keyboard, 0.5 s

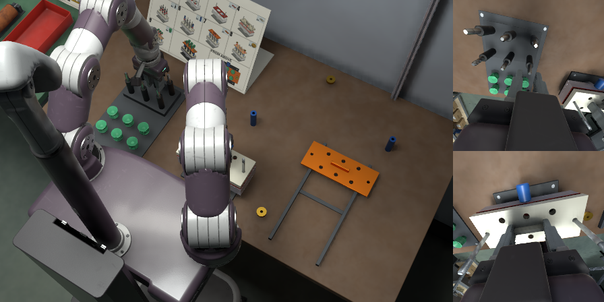R -77 1459 749, -1 100 0, 86 1 -51, 60. L -260 1421 972, 0 100 0, 86 0 -52, 25. Base. Camera 1573, -3 89 46, 100 3 0

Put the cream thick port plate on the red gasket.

R> f6 x10 L> f2
